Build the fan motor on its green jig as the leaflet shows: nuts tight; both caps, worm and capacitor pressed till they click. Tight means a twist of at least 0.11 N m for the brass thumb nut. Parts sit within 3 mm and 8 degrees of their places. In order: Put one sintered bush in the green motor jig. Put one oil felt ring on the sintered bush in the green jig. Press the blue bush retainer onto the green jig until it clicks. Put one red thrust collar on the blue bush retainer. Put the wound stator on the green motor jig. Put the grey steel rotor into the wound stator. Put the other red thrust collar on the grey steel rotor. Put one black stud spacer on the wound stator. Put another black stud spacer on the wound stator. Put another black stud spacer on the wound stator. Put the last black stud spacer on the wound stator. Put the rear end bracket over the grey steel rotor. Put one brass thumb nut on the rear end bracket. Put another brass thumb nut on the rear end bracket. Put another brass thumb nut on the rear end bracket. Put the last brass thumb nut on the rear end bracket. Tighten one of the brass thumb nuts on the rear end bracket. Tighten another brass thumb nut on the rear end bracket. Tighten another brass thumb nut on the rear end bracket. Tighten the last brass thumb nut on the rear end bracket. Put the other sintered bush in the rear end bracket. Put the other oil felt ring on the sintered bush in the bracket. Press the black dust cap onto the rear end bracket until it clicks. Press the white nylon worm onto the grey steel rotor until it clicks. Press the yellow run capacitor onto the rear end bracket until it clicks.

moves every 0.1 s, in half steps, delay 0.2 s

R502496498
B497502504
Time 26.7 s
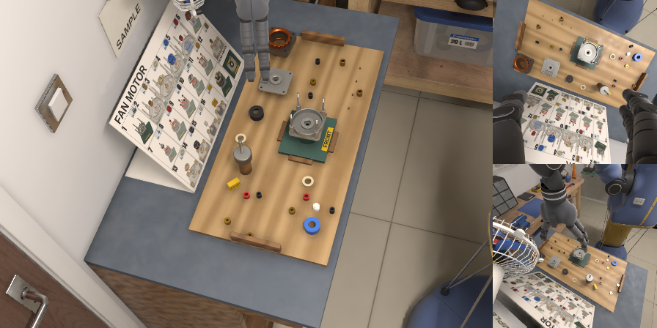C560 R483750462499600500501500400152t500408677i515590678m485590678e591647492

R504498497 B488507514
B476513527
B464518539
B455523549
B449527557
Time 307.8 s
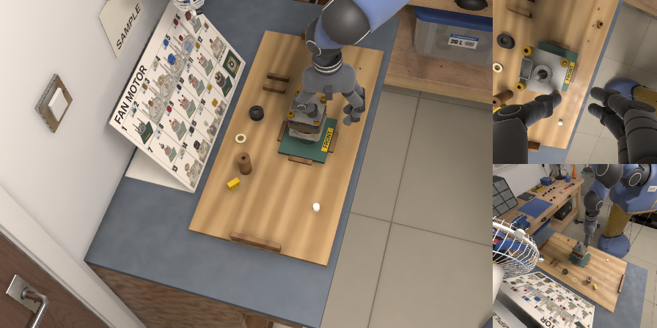C560 R522790437506600498597493476046t500466676i515535678m485534678e614661474

R488510476497590496500t500493502e484552537
R486508480497586496500t500492502
R483510483497586496500e486536523
R477510486496590499500e488538522
R476510490496594499500
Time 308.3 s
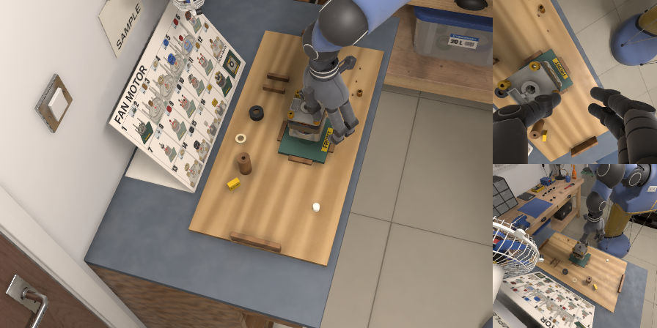C560 R518790432503600494548493413047t500465677i515535678m485534678e612670480

R473510495496598499500t500492501
R472510501496600501500
R473510507496600501500
R476510512496600501500
R476510516496600503500
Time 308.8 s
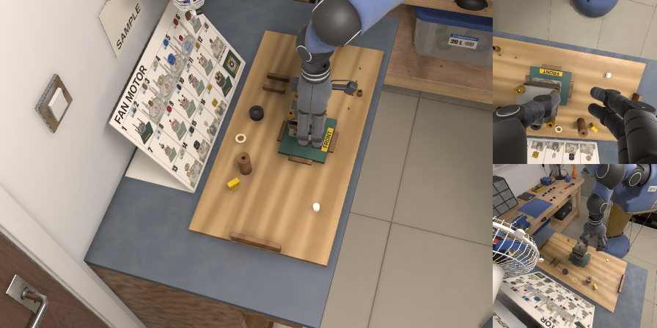C560 R510790431496600493462492408048t500464676i515535678m485534678e609679486

R481510521496602503500e498542525
R486510527498604502500t500494502
R493510530498606502500
R497510531499606504500
R501510530499606504500
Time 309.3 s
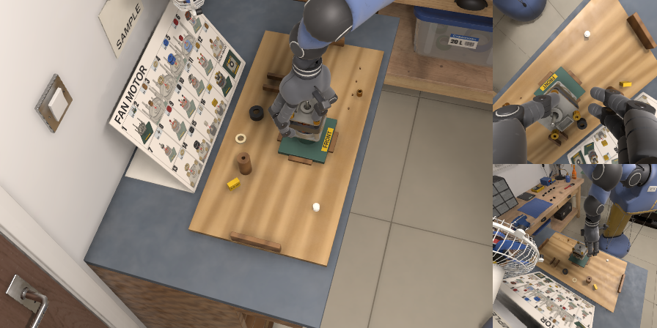C560 R505790437492600498403492476048t500464676i515535678m485534678e607686489

R509510529501604504500
R513510526501596504500t500494502
R511510516503564504500
R507510505502528502500
hold
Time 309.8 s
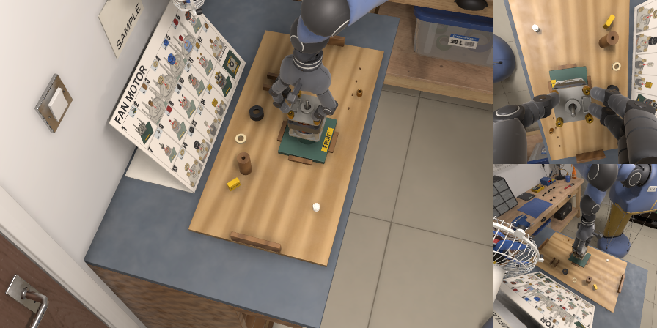C560 R506790445492600504417491555049t500464676i515535678m485534678e607691491

R502510498
hold
R502502498t500494502e506496501
R502492498501496504500e511476492
R500492490501470504500e514462485
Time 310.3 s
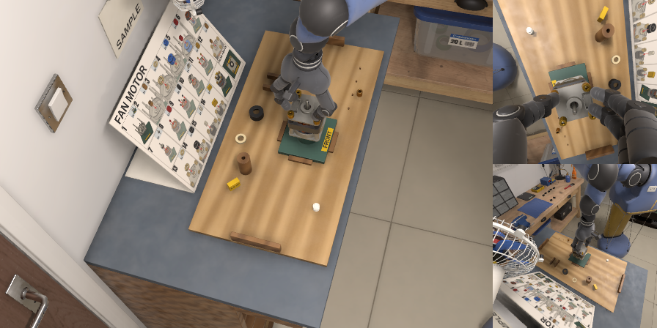C560 R506790445493600505418492557049t500463677i515535678m485534678e607689491

R499492480501440504500t500497501e510472488
R498494476500420502500t500502500
R499496472500408502500t500504499
R503496471500400502500t500505498
R509496470500398500500e503486493
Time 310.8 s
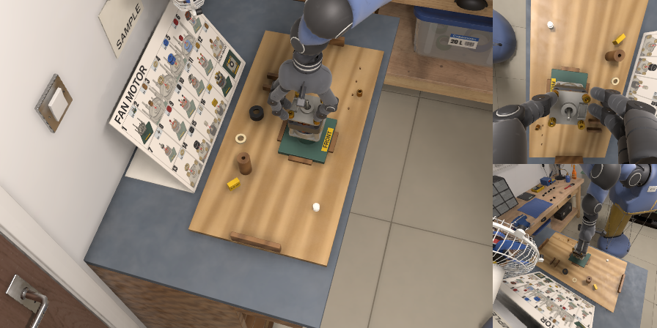C560 R505789440490600501401490505051t500461678i515535678m485534678e609682487

R515496469498396500500e504480489
R518496473498398500500e504480489
R523496478500404500500
R525496481500410500500e500498498
R526496487498408500500e502498500
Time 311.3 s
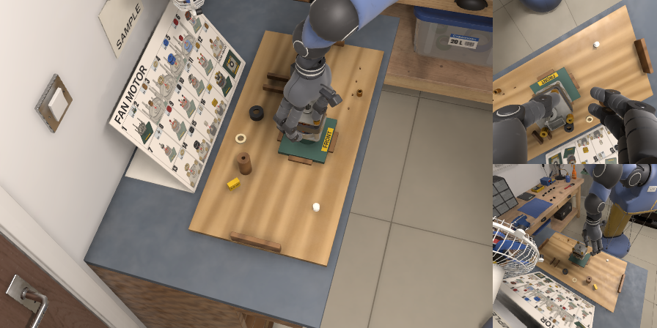C560 R508789432493600493436491423048t500464677i515535678m485534678e611675484

R529496491498404500500e502484489
R532496495500402500500
R535498500500402500500
R531496505500404500500
R528496511500406500500
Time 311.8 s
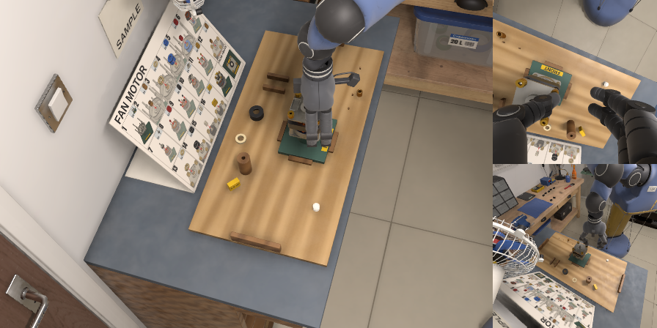C560 R515789430501600491519491402048t500464677i515535678m485534678e613669480

R525496516500404500500
R524498520500404500500e496454454
R520498521500404500500e493454450
R516496524502404500500
R511496527500404500500
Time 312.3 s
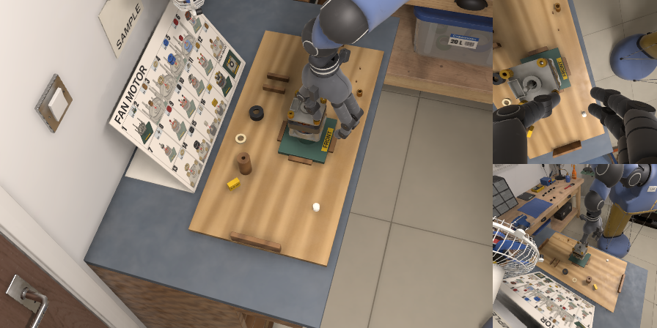C560 R521789435507600495588491452048t500464677i515535678m485534678e614657469

R505496528500404500500
R501496528500404500500
R495496527500404502500
R490496526500402502500e488472451
R486496525500400502500e483472448
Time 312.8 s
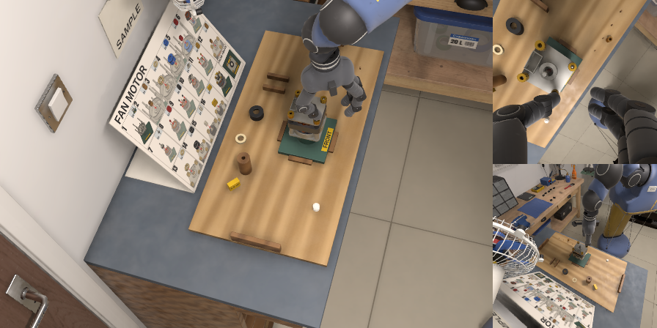C560 R522789443508600503592491538048t500464677i515535678m485534678e612646457

R481496520500400500500e482478454
R478496516500400500500e483484460
R475498510500398502500e483486462
R472496505500396502500e484488468
R471496499500398502500e487496486
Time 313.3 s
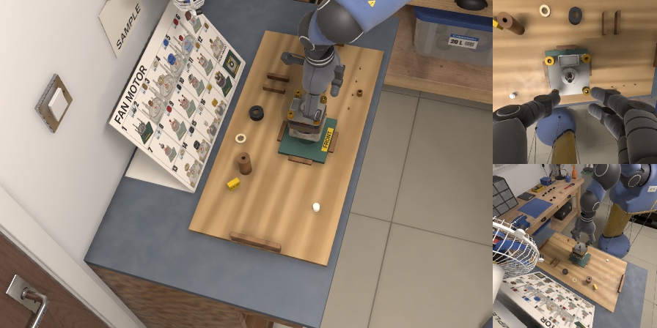C560 R515789448501600509515491598048t500464677i515535678m485534678e609639444

R473496497500402502500e490504500
R483496495498434502500e493508505
R495496497498472500500e495508507
hold
hold
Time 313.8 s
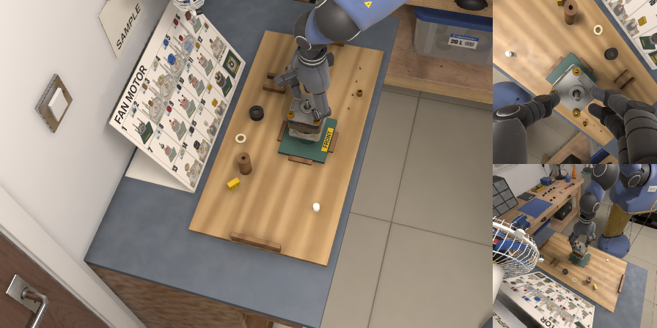C560 R509789448496600508458491590048t500464677i515535678m485534678e608638441

R504508497e489514518
R506518499500506502500e488528539
R513514502500536502500e493536554
R521510506502568500500e494536550
R527510505502586500500e494530538
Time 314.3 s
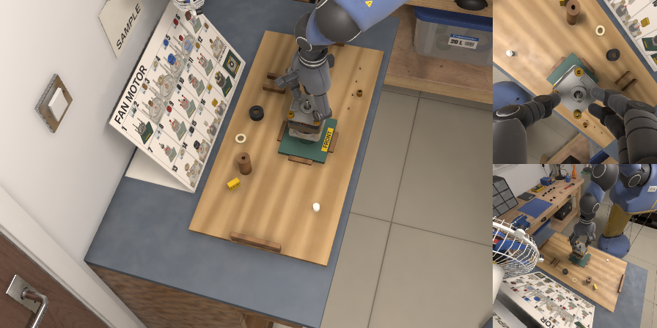C560 R511790448496600508467491594047t500465676i515535678m485534678e609641447

R530510499504596499500e496526533
R534510494504604499500t500498502e494528536
R531508491504604499500t500497502e492530536
R530508487504604497500e492534536
R527508481504602497500t500496502
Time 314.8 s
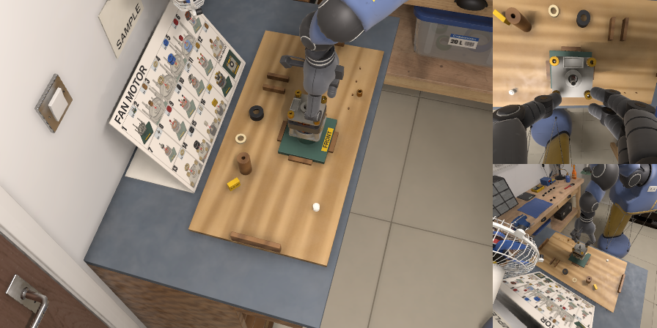C560 R518790446503600506558493581046t500466676i515535678m485534678e612648458

R522510476503602495500
R518510473503602495500t500495502
R513510471501600496500
R509510470501598494500t500494502
R503510471499598494500
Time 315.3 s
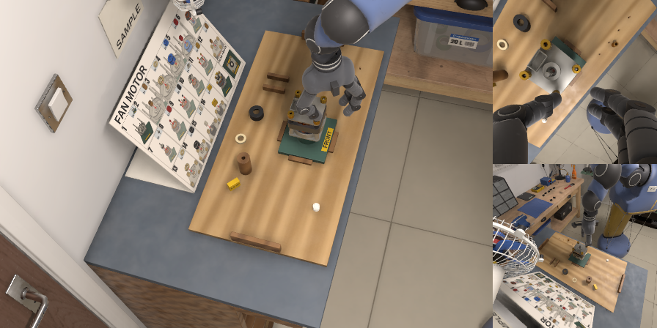C560 R522790440506600501599494512046t500466676i515535678m485534678e614657470

R497510470499598494500t500494502
R493510473499596494500t500493502e481548532
R490510475497590494500e481546530
R486510478497586496500t500493502
R483510483497586496500t500493502e486536523
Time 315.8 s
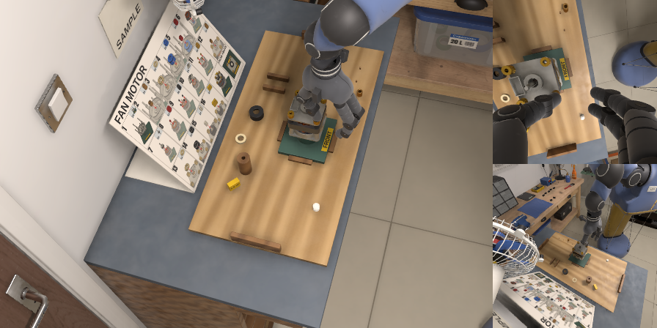C560 R520790433505600495573493432047t500465676i515535678m485534678e613668479

R480510487495590497500t500493502e487536520
R478510490496594499500
R475512494496598499500
R474512500496600499500
R475512506496602499500
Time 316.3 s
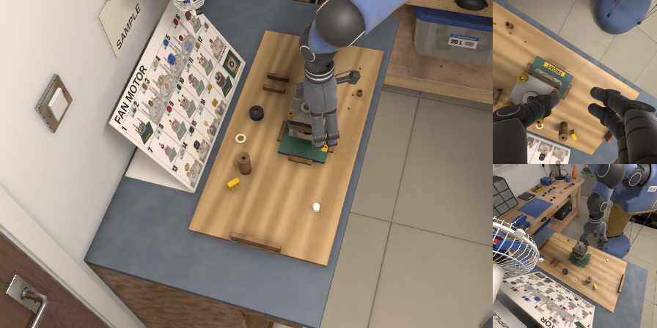C560 R513790430499600492499492400050t500463677i515535678m485534678e610675483

R478512512496602501500
R480512516496602503500t500496501
R485512519496604503500e499548529
R488512522494606503500t500497501e498544525
R492512526496608503500t500498501
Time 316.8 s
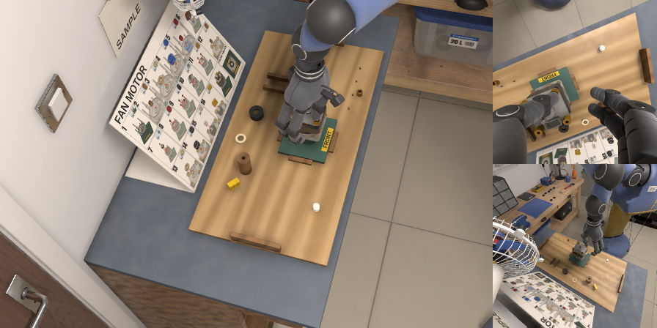C560 R506790435492600497415492448050t500462677i515535678m485534678e608683487

R498512527496608503500
R503512528499608504500t500499501
R507512527499606504500
R510512525501598504500
R509512515501566506500t500499501
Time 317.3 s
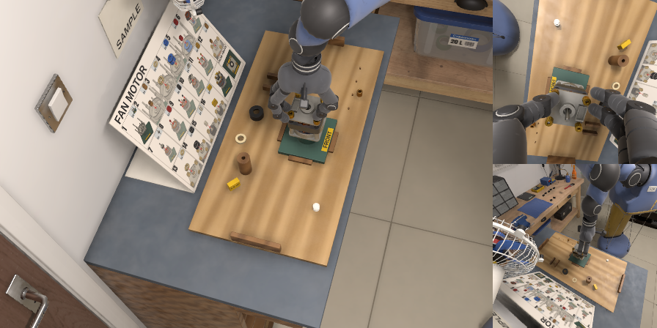C560 R505790443493600503405492531050t500463677i515535678m485534678e607689490

hold
R500512498501508504500t500500501
hold
hold
R500498498t500500501e509482494
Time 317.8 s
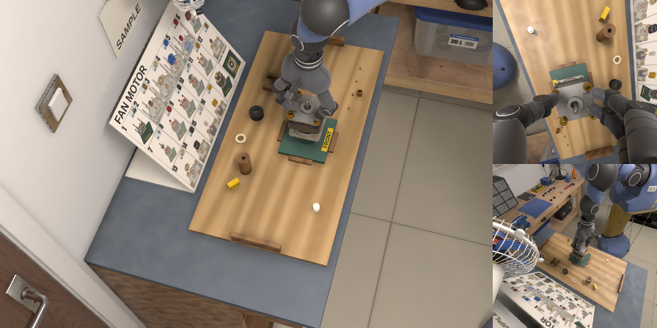C560 R507790445494600504418492557049t500463677i515535678m485534678e607690491

R500486498e515452481
R502472498t500501501e520440474
R506460497503494504500t500506500i500495500m500496500e520440472
R510466498504460499500t500514499i500488500m500488500e514450473
R510480498507422495500t500515499i500488500m500488500e506460475
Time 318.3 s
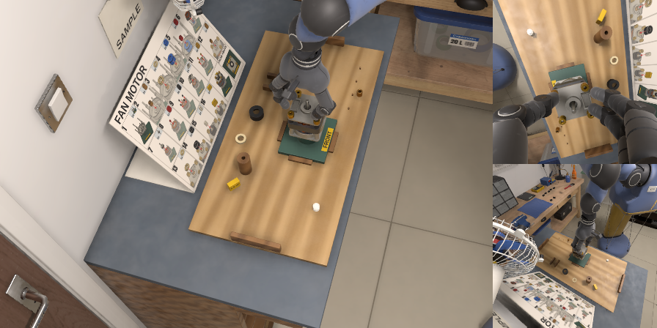C560 R506786444492600505417491556047t500464678i515534678m485534678e610678485

R508492497507404493500t500508499i500489500m500489500e500468474
R507496495507400491500t500504500i500494500e498468474
R509496494507400491500t500504499i500498499m500498499e495468472
R509496494507400491500t500502500i500499500m500499500e495470472
R509496494507400491500e495470470
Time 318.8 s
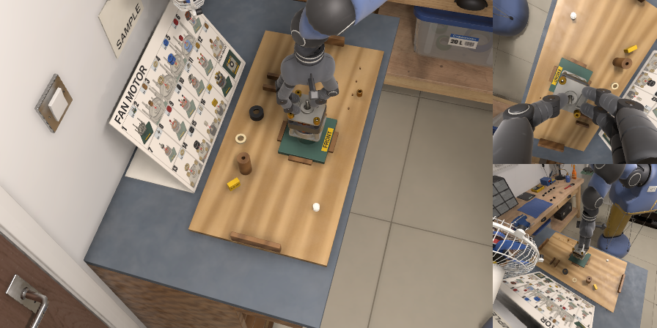C560 R508784444494600507403496476019t500479677i515520678m485520678e611666477

R509496494507398491500t500499500e495470468
R509498494504400489500e495470468
R509498494504400489500e494470466
R507496495504400489500e494470465
R509496494504400489500e494472465
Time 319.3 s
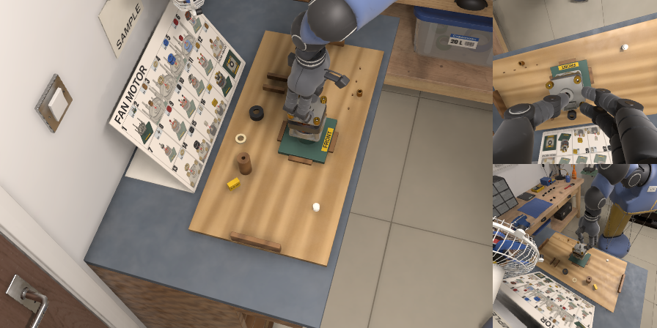C560 R509784442497600508461506408019t500479677i515520678m485520678e611657468

R509496494502398489500e494472463
R509496494502398489500e491470461
R509496494502400487500e489472459
R509496494502400487500e489474459
R509498494500400488500e491476457
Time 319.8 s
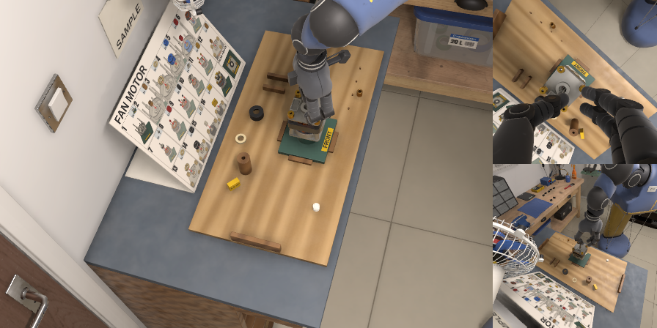C560 R511784441500600510551509415019t500479677i515520678m485520678e610647456

R509496492498400488500e491476457
R509496494500400488500
R509496494500400488500
R509496492498402486500
R509496492498404486500e488494476
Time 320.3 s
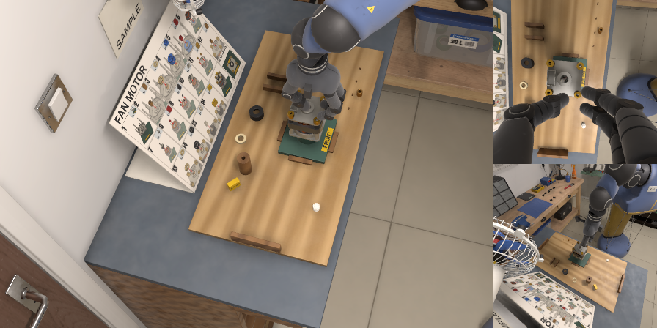C560 R513784440502599511599499490019t500479677i515520678m485520678e608639443

R509496494498406486500e489502496
R510498496496406487500e490506504
R509498494496404487500e490506502
R509496492496406487500e490508502
R507502495498432490500e486514513
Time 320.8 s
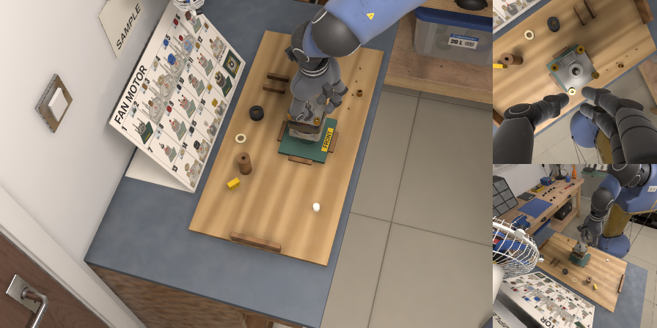C560 R515784438505599512563488576019t500479677i515520678m485520678e607638440

R504514497499470496500e482522525
R502524500e479534540
R502526500e478544550
R504524497e480544550
R504522499e482538540
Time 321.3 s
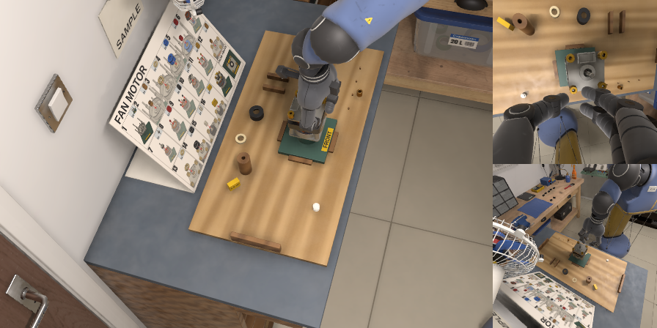C560 R515789438506599512545487588019t500479677i515520678m485520678e605643447

R504516497e483532531
R504512497e484530527
R502506498e487522520
hold
hold
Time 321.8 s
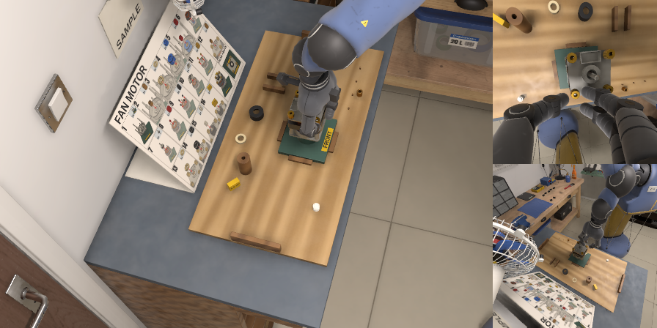C560 R515793438506599512545487588019t500479677i515520678m485520678e603650455

hold
R504500499e492516512
R504502499t500504500i500495500m500495500e491522520
Rt500505500i500494500e491518516
Rt500505500i500494500m500494500
R502496498t500505500i500494500m500494500
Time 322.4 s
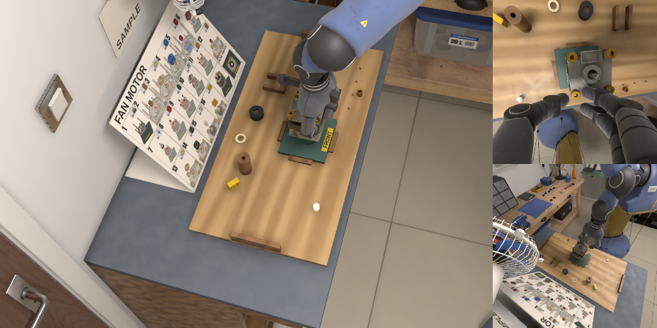C560 R515794438506599512545487588014t500481677i515518678m485517678e603652458

Rt500500499i500499499m500494500
Rt500499500m500494500
Rt500505498i500494497m500497498
Rt500514495i500487496m500492496
Rt500521491i500481493m500487493
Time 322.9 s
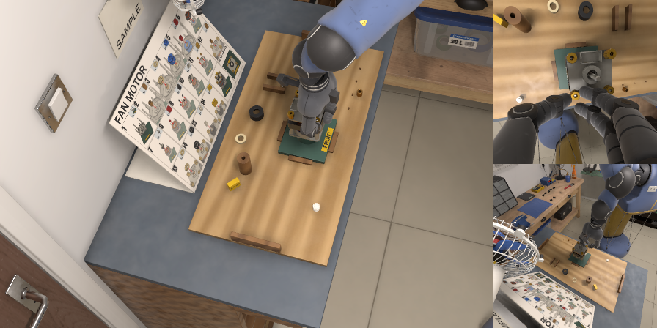C560 R515794438506599512545487588007t500483677i515516679m485509678e603653458

Rt500522489i500479491m500487493
R504496499500504500500i500478491m500492496e493514509
R502498500500526500500t500520490e486542539
R500500498500550500500e482554546
R500500498500562500500
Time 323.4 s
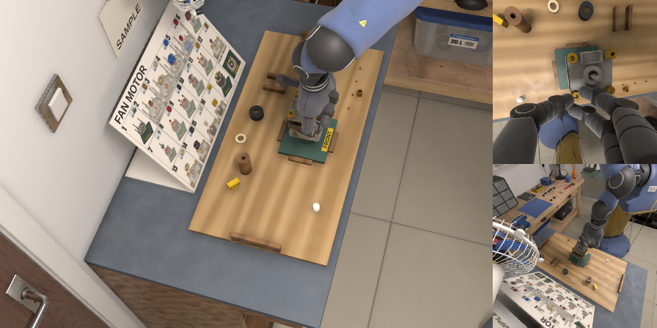C560 R515794438506599512552487584000t500488675i515515679m485499673e602656461

R500500498500566500500
R498500498500566500500
R500500500500562498500
R500500500500538498500
R502500500500514500500
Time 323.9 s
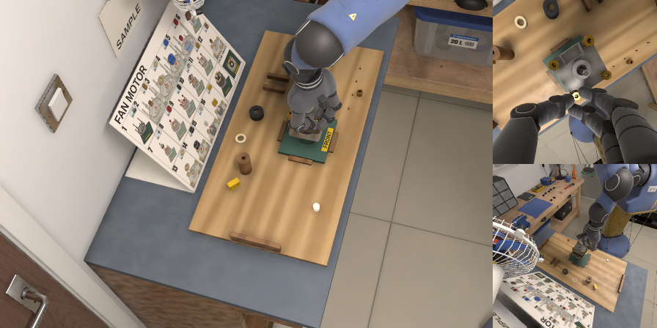C560 R514794437511599507587487548000t500488675i515514679m485499673e600664468

hold
hold
Rt500510496i500489496m500497499
Rt500501500i500499500m500499500
Rt500499500i500501500m500501500
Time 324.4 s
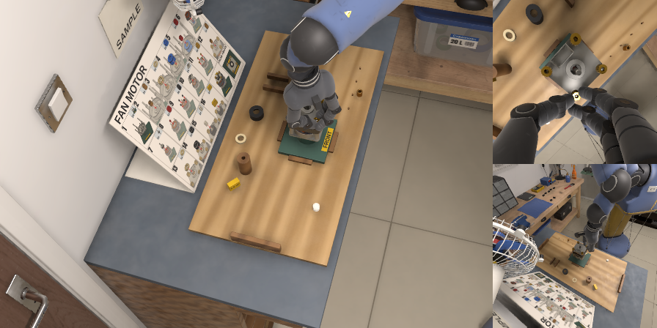C560 R513794437512599505592487537000t500487676i515516679m485500673e600665468

Rt500497500i500503500m500503500
Rt500497500i500504500m500504500
Rt500494500i500506500m500512502
Rt500493500m500514503
Rt500496500i500505500m500513503
Rm500508502
Rm500505502
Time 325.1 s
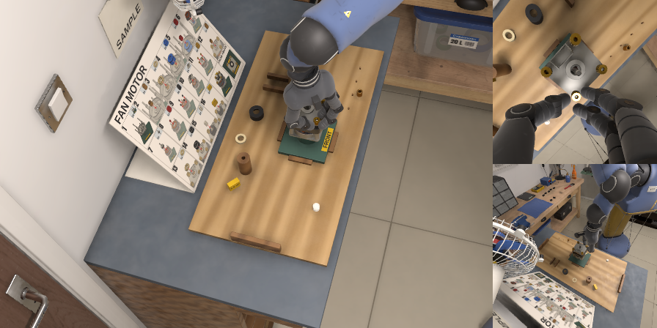C560 R513794437512599505592487537015t500479676i515520678m485512676e600665468

hold
Rm500502501
Ri500500501
Ri500499500
hold
R506496499500480500500i500499500
R508492499500442500500i500499500
R510490498500414500500i500499500
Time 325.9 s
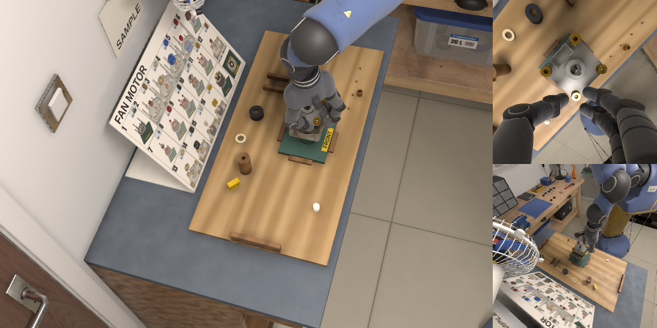C560 R513795437512599505591487539019t500479676i515522678m485519678e600664468

R510492500500404500500i500498500
R509496503500424500500
R504498501500462502500
Rt500504500i500495500m500495500
Ri500495500
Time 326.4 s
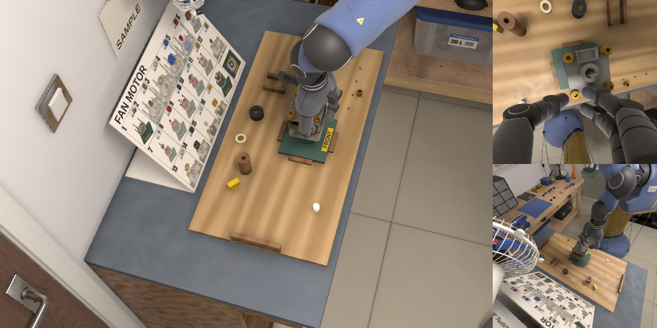C560 R515794438506599512546486588018t500479676i515520678m485519678e603656462

Rt500504500i500495500m500495500
Rt500504501i500495500m500495500
Rt500504501i500499500m500495500
Rt500499500m500495500
Rt500499499i500500499m500495500
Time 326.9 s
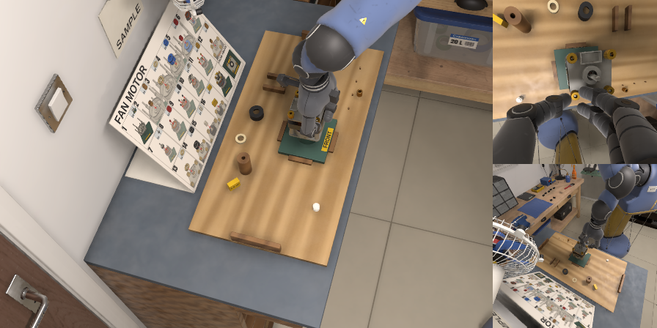C560 R515794438505599513545486588008t500484677i515515679m485513678e603656462

Rt500506498i500494498m500498499
Rt500515494i500488495m500493496
Rt500516494i500487495m500493496
R502498500500514500500t500510496i500490496m500497498
R502500498500540500500t500511495i500488495m500498499
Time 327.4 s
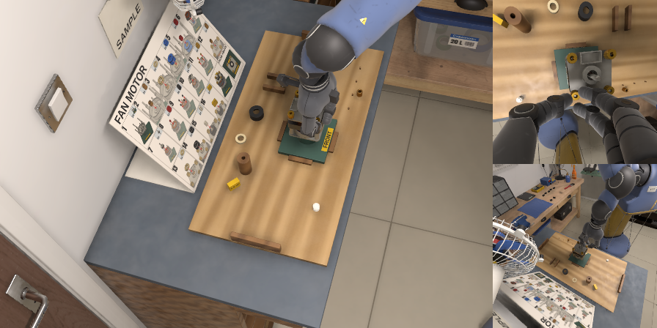C560 R515794438505599513545486588001t500486676i515515678m485505676e603657462

R500500498500558500500t500514494i500486495m500497499
R500500498500564500500t500516493i500484494m500496498
R500500498500566500500t500518492i500482493m500495498
R500500500498566500500t500520491i500480492m500494497
R502500500500552500500t500520490i500479491m500493497
